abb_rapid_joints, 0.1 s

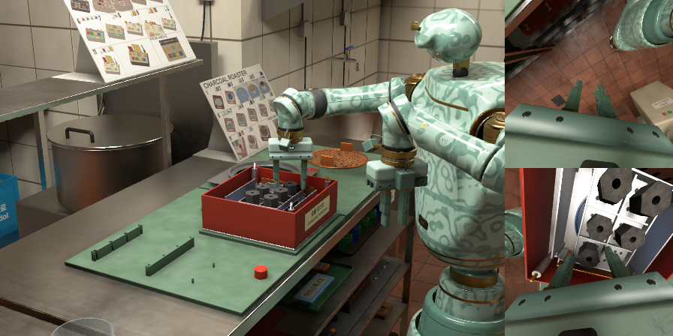R joints 90 25 -74 98 129 -129 35, 492 -89 964, 0 0 -100, 99 -13 0, 57. L joints 97 78 -68 128 152 -134 19, 368 343 1038, 0 0 -100, -99 -13 0, 25. Torso joints 277. Base. Camera 818 1520 1567, -13 -94 -32, -99 14 -1
T_ROB_R: MoveAbsJ [90.2,24.8,-74.2,98.2,128.8,-128.6,34.9], vmax, fine, tool0;
T_ROB_R: g_MoveTo 56.7;
T_ROB_L: MoveAbsJ [97.3,78.0,-67.5,128.2,151.8,-134.2,19.0], vmax, fine, tool0;
T_ROB_L: g_MoveTo 25.5;
Set_torso [276.6];
Set_base [0.0,0.0,0.0];

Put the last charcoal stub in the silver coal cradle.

T_ROB_R: MoveAbsJ [94.2,25.5,-75.5,98.8,132.5,-129.3,37.0], vmax, fine, tool0;
T_ROB_L: MoveAbsJ [97.3,78.1,-67.5,128.2,151.8,-134.2,19.0], vmax, fine, tool0;
Set_base [0.0,-0.1,0.0];
